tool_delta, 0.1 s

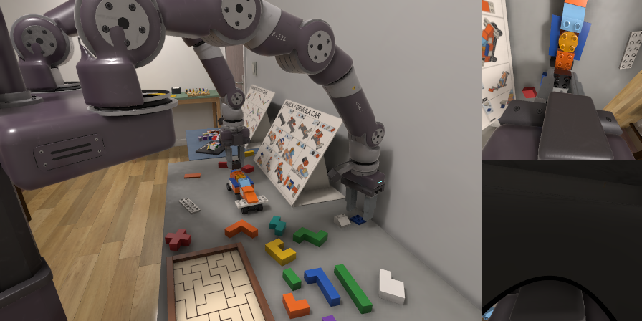R 313 405 635, 8 100 5, 50 0 -87, 44. L -30 346 854, 0 100 0, -95 0 -31, 31. Base. Camera 447, -1 37 93, 100 3 0

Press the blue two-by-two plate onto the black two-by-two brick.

R500496505 L497501501500500500469 B500500500
